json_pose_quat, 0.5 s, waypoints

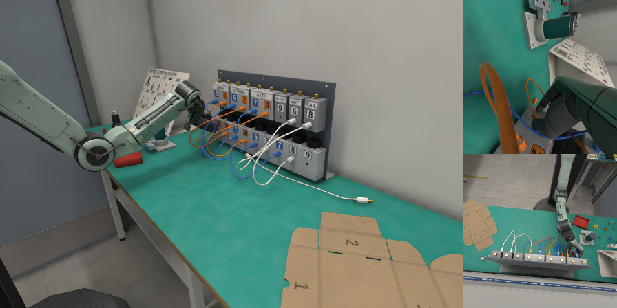R 676 392 821, 72 23 -66, -44 88 -18, 7, tips 19 38 148, 22 74 150, 8 53 86, -13 49 78. Base. Camera 516 -690 1194, 19 89 -41, 97 -23 -5
{"arm": {"position": [0.676, 0.392, 0.821], "rotation": [0.413, -0.244, 0.877, 0.014], "gripper": 0.007, "thumb": [0.019, 0.038, 0.148], "index": [0.022, 0.074, 0.150], "middle": [0.008, 0.053, 0.086], "ring": [-0.013, 0.049, 0.078]}, "base": [0.000, 0.000, 0.000]}

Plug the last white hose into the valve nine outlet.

{"arm": {"position": [0.665, 0.390, 0.832], "gripper": 0.010, "thumb": [0.019, 0.036, 0.148], "index": [0.020, 0.077, 0.150], "middle": [0.008, 0.053, 0.089], "ring": [-0.013, 0.049, 0.080]}}
